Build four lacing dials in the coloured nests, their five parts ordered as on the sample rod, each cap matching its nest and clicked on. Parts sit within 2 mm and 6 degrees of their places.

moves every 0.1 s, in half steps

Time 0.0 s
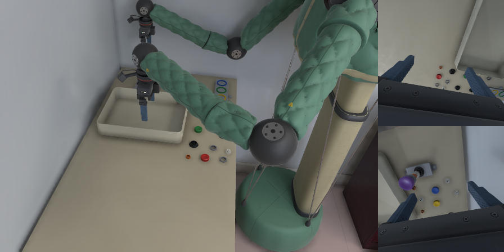C542 R451707632500600500512500599110e570698628 L468688479500600500512500599110e558638390

R504498502 L504496502
B500502500
B499506500
B499511500
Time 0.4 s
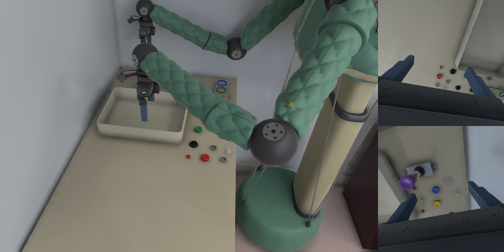C542 R451708630500600500512500599110e570698627 L468688478500600500512500599110e558638389

B498516500
B497522500
B497527500
B496532500
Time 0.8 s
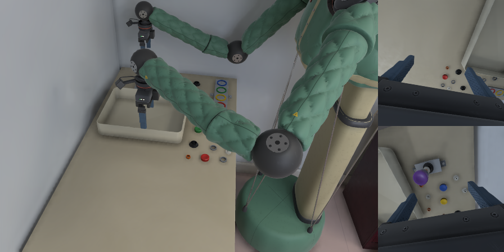C542 R451707621500600500512500599110e570698617 L468688469500600500512500599110e558638379

B495536500
R502496501 B495539500
B495544501
B494547500
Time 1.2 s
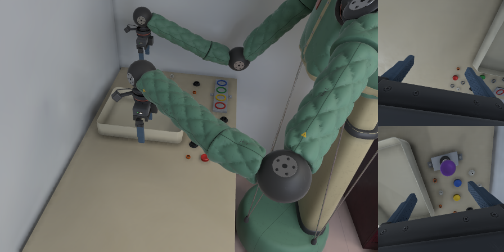C542 R451707601500600500512500599110e570698600 L468688449500600500512500599110e558638362

B494548500
B494550500
B494552501
B494553501
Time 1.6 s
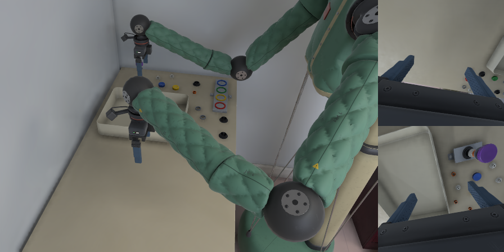C542 R451707578500600500512500599110e570698578 L469688426500600500512500599110e558638340

B494552500
B494550500
B493550500
B493549500
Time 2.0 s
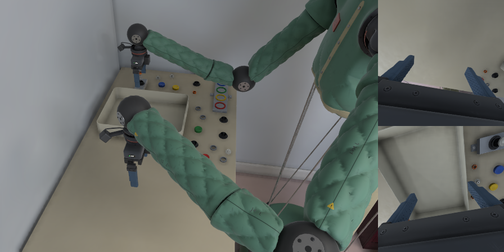C542 R451707556500600500512500599110e570698555 L468688404500600500512500599110e558638317

B495545500
B495543501
B495539500
B496535500
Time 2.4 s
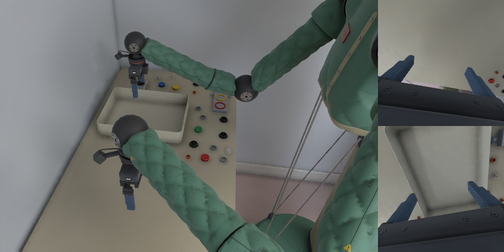C542 R451707538500600500512500599110e570698536 L469688385500600500512500599110e558638298

B496530500
B497525500
B498519500
B498515501
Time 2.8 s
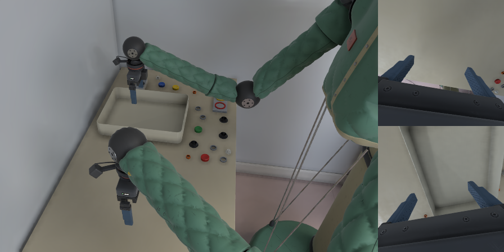C542 R451707527500600500512500599110e570698525 L469688375500600500512500599110e558638287

B499509500
hold
hold
hold
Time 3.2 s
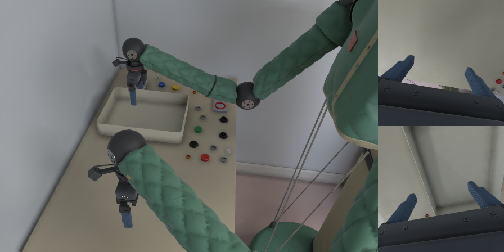C542 R451707526500600500512500599110e570698523 L469688374500600500512500599110e558638285

hold
hold
hold
hold
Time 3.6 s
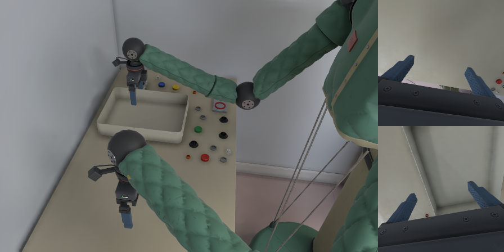C542 R451707526500600500512500599110e570698522 L469688373500600500512500599110e559638284

hold
hold
R517500524e504494555
R533500543e520496590 L504496502
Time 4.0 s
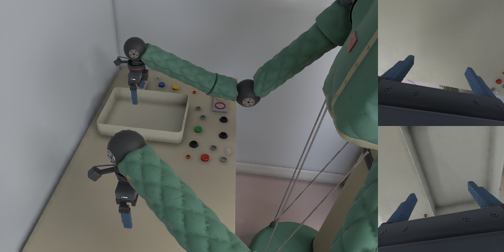C542 R453708529500600501512499599110e571698528 L468689374500600500512500599110e558638285

R543502561e528496587
R553506573e538500577
R561512584498500499460e546506565
R562514586500500500460
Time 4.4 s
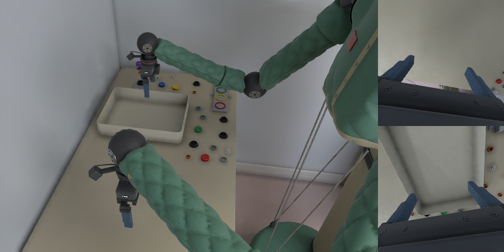C542 R465710546500600500512500599110e582700545 L469688374500600500512500599110e559638284

R562516588500500500460
R562520588
R562520588500500500460
R565522590500500500476
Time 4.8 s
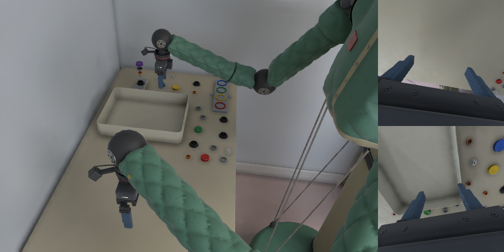C542 R478714565500600500512500599068e595702556 L469688374500600500512500599110e559638284

R565524590
R562526586
R561528585
R561530585
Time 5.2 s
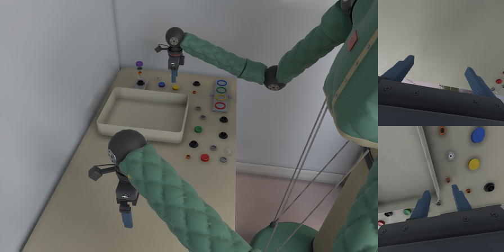C542 R491721584500600500512500599046e609703566 L469688374500600500512500599110e559638284

R561530585
R562532586
R561534585
R560534583e541496525
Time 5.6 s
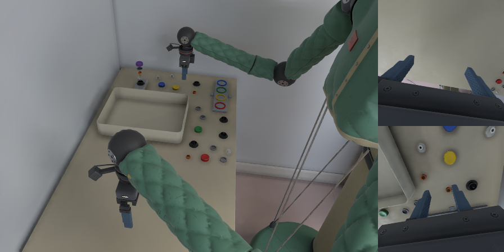C542 R503728603500600500512500599046e623702575 L469688374500600500512500599110e559638284

R561536585e540494522
R561536581
R557534579500500500500
R551532569
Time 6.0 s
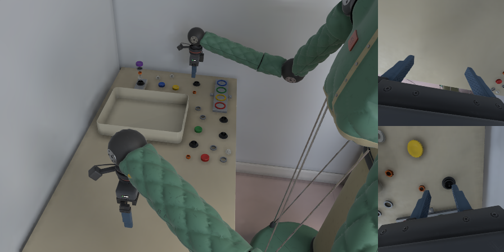C542 R516737621500600499512501599046e634700580 L469688374500600500512500599110e559638284

R539528552
R521524526
R506520505
R501508498
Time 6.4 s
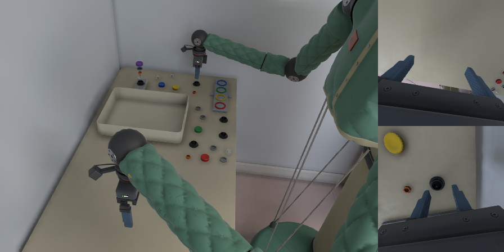C542 R519742626500600499512500599046e637699582 L469688374500600500512500599110e558638284

hold
hold
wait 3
R503496499
hold
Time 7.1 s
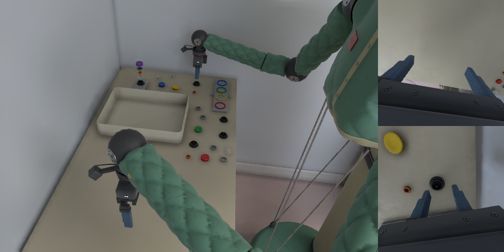C542 R519742626500600500512500599046e638700582 L469688374500600500512500599110e558638284

R501496498
R501496498
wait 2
R504512493
R503534484
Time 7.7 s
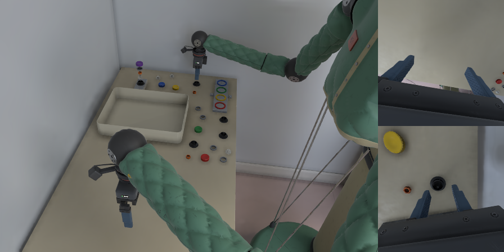C542 R520744625500600500512500599046e638700582 L469688374500600500512500599110e558638284

R502538483
R502528492
R503520499
R502516501
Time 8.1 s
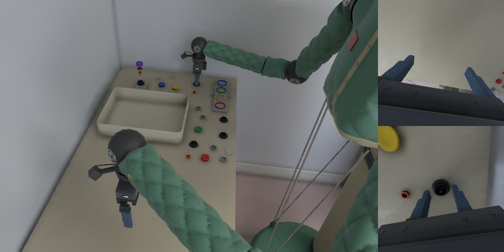C542 R520750623500600500512500599046e638701579 L469688374500600500512500599110e558638284

R503510499
R503502499
hold
R502496501499500502469
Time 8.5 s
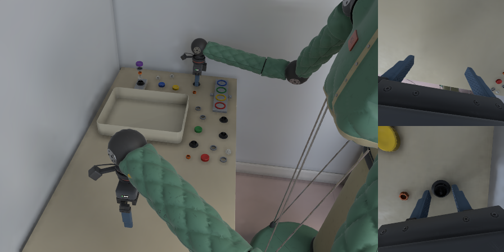C542 R520752623500600500512500599046e638702579 L469688374500600500512500599110e558638284

R502498501
hold
hold
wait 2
R503484499
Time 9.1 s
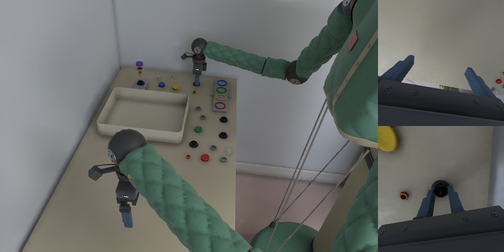C542 R520752624499600499512501599029e638702579 L469688374500600500512500599110e558638284

R504466500
R518450500499500497500
R538442501499500493500
R566454501500500491500
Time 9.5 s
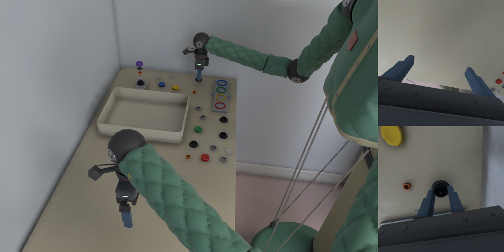C542 R523743624502600499512500599029e641700581 L469688374500600500512500599110e558638284

R586472502500500491500e551498505
R599488502498500490500
R597498503498500490500
R581508502497500492500
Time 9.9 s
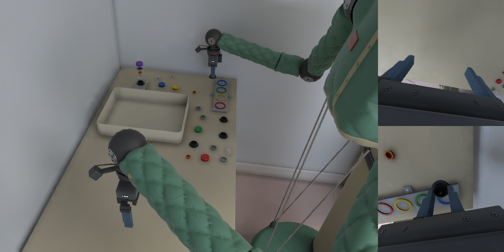C542 R541739624507600499512500599029e657699582 L469688374500600500512500599110e559638284

R566516501499500493500
R542520501
R523518498
R511510496
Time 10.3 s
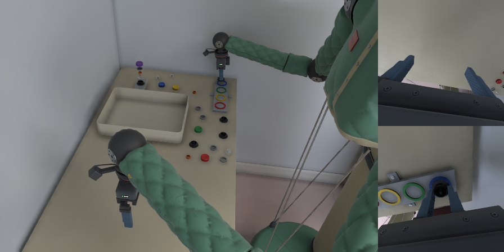C542 R553744625511599498512500599029e665699581 L469688374500600500512500599110e558638285

hold
hold
hold
R503500499
R505504498
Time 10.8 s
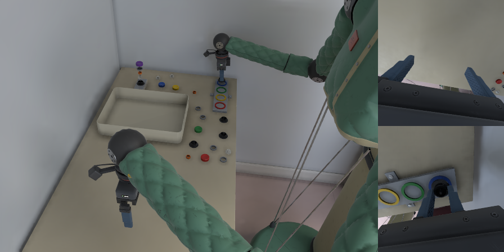C542 R554744625511599499512500599029e666699581 L469688374500600500512500599110e558638285

R505506498
R506506496
R508506497
R508508497
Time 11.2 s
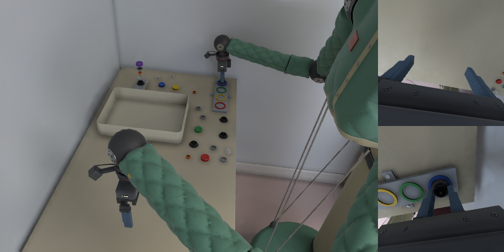C542 R555746624511599499512500599029e667699580 L469688374500600500512500599110e558638285

R504506497
R501504498
R498502499
R497500501
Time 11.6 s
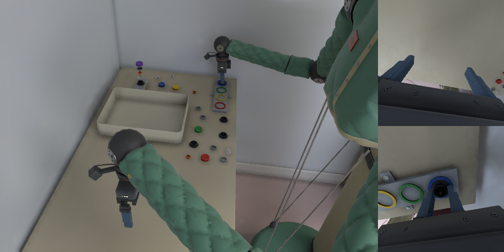C542 R555748624512599498512500599029e667700580 L469688374500600500512500599110e558638285

R497498501
R500498500499500502500
R500498500500500509500
R503500499502500514500
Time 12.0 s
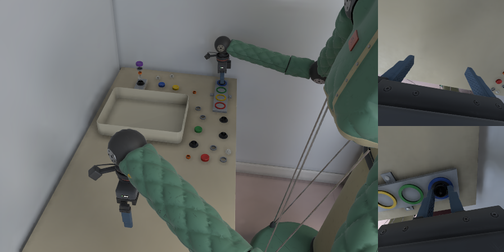C542 R554748624508600498512501599029e667700579 L469688374500600500512500599110e558638285

R503502499503500517500
R504502500503500513500
R503500499501500507500
hold
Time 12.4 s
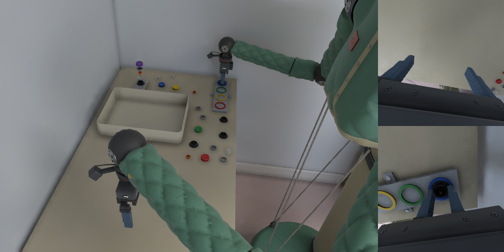C542 R555749624500600499512501599029e671701576 L469688374500600500512500599110e558638285

R502498501500500500500
hold
hold
R503498499500500500510
hold
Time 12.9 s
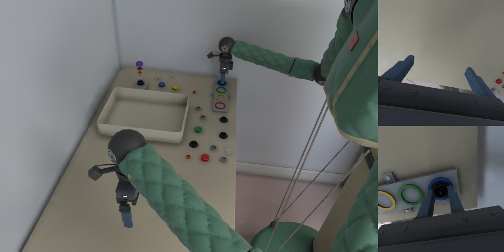C542 R555749624500600499511501599029e672701576 L469688374500600500512500599110e558638285

hold
hold
hold
R502478501
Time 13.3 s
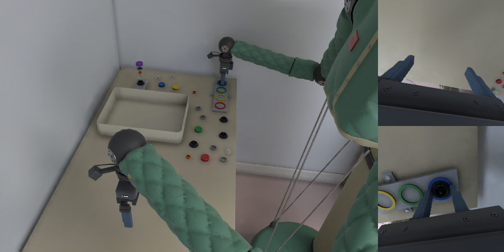C542 R555748624500600499511501599039e672701576 L469688374500600500512500599110e558638285

R500456500
R485458504500510500500
R467474508500520500490
R452484512500528500500e427518489
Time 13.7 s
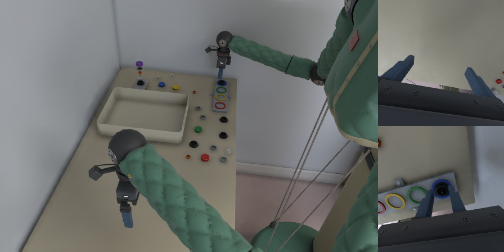C542 R551742625500600499519501598033e667701578 L469688374500600500512500599110e558638285

R445490513500536500500
R440494513500538500500
R442494514500538500500
R441494516502538501500
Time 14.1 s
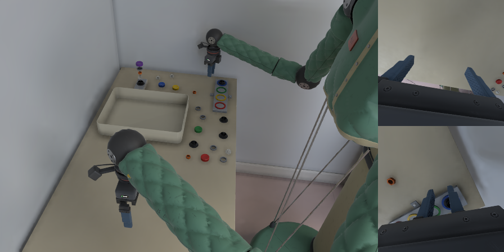C542 R536740628500600499548501588029e651705574 L469688374500600500512500599110e558638285

R439494515502538501500
R439494515500538500500
R442496514500536500500
R442498514502536501500
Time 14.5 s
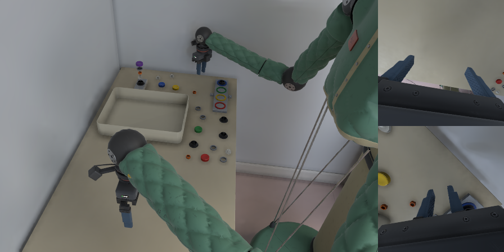C542 R523740631500600499571501570029e634706571 L469688374500600500512500599110e558638285

R441498516502538501500
R442498514500538500500
R442496514500538500500
R441496516500538500500
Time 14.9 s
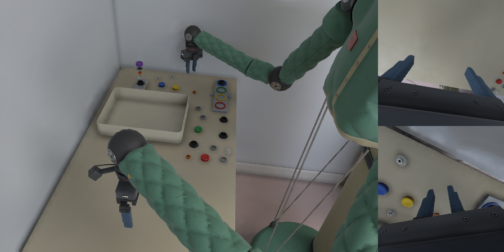C542 R511740634500600499587500550029e617704568 L469688374500600500512500599110e559638284

R442498514502536501500
R440500513502536501500
R441500516500536500500
R441500516500538500500
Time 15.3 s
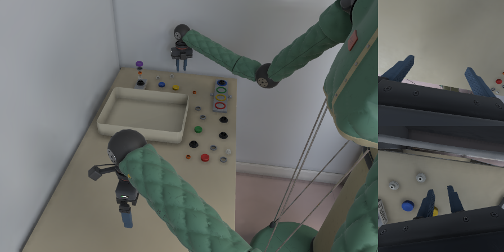C542 R495741638500600499598500520029e600700566 L469688374500600500512500599110e559638284

R442502514502538501500
R450506511502534501500
R459508511502528501500
R476514508500518500500
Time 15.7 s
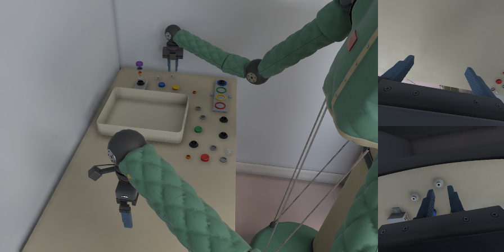C542 R485743640500600499600500496029e587694564 L469688374500600500512500599110e559638284

R495518502
R503512499
R503504499
hold
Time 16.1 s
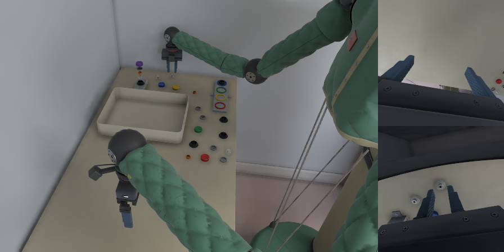C542 R484746640500600499600500495029e586693564 L469688374500600500512500599110e559638284

hold
R502510501502500501500
R502522501
R502522501501500503500
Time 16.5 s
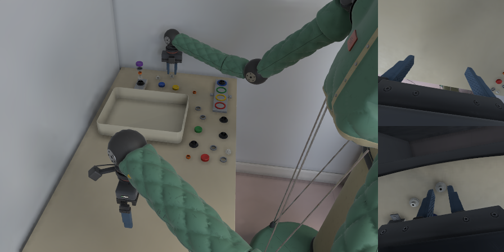C542 R484749640500600500600500495029e586694564 L469688374500600500512500599110e559638284

R502514501
R503508499
hold
hold
R503496499500500500472
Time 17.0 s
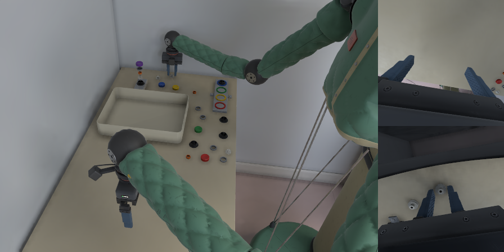C542 R484751640499600500600501495029e586694564 L469688374500600500512500599110e559638284

R502498501
hold
hold
hold
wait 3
